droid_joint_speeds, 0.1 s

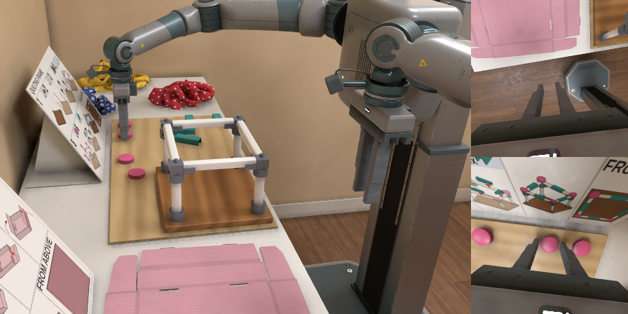R joints 86 37 -100 70 -89 77 -145, 727 -313 26, 0 0 -100, -3 -100 0, 56. L joints 85 95 -66 141 105 -102 46, 313 449 221, 0 0 -100, -2 -100 0, 31. Torso joints 693. Base. Camera 714 1100 640, -21 -87 -45, -97 22 4

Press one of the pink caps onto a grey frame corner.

[0.00, 0.00, 0.00, 0.00, 0.00, 0.00, 0.00, 0.56, 0.00, 0.00, 0.00, 0.00, 0.00, 0.00, 0.00, 0.76, 0.000, 0.000, 0.000, 0.00]
